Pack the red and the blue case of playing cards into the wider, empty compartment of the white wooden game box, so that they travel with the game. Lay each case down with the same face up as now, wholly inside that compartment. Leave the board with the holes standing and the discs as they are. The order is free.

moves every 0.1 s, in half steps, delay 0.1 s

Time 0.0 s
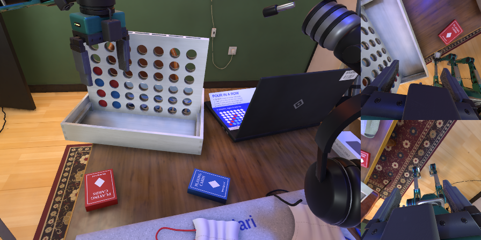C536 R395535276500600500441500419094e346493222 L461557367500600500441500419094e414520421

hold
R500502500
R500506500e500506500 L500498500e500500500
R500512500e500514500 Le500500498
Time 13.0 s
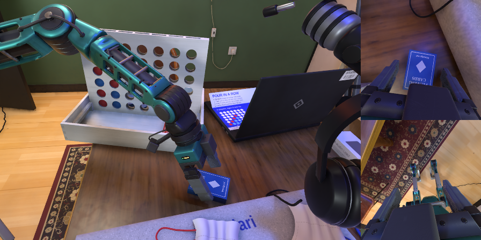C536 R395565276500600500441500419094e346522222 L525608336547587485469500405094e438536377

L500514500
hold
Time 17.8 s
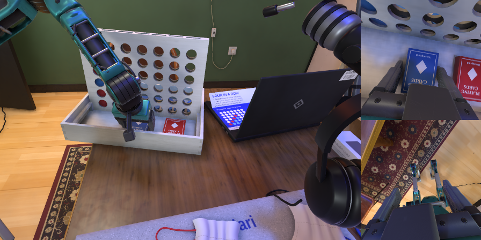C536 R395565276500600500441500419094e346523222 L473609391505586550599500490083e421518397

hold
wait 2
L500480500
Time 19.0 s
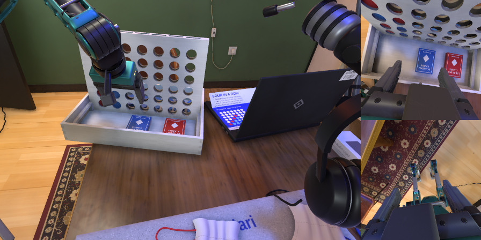C536 R395565277500600500441500419094e346523223 L464576381506587550599499489083e409507401

L473468468
L485486484
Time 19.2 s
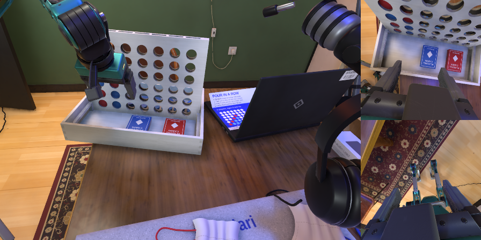C536 R395565276500600500441500419094e346522223 L461572377506586550599499489083e407505400

L495496495
hold
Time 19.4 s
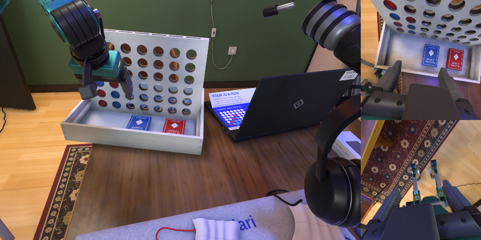C536 R395565277500600500441500419094e346523222 L460572376506586550599500490083e407505400

L502500500
hold
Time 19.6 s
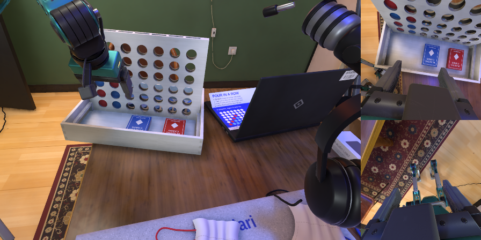C536 R395565276500600500441500419094e346523222 L460572376505586550599500490083e407505400

hold
hold
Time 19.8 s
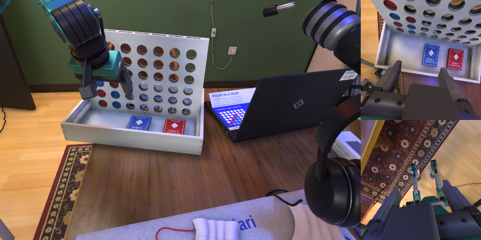C536 R395565276500600500441500419094e346523222 L460572376505586550599500490083e407505400

hold
hold
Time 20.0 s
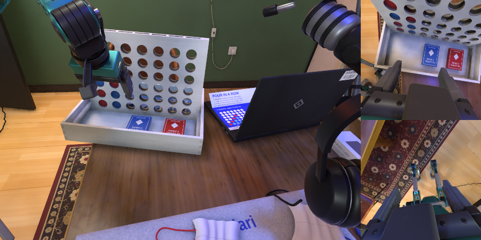C536 R395565276500600500441500419094e346523222 L460572376505586550599500490083e407505400

hold
hold
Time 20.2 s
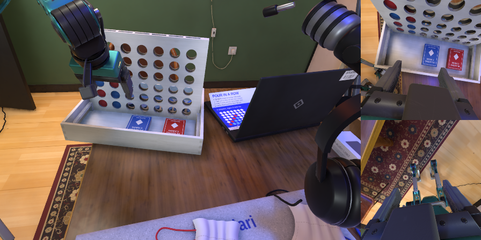C536 R395565276500600500441500419094e346523222 L460572376505586550599500490083e407505400

hold
hold
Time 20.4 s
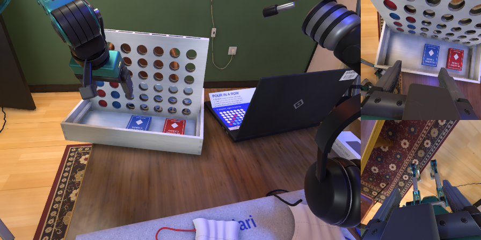C536 R395565276500600500441500419094e346523222 L460572376505586550599500490083e407505400

done
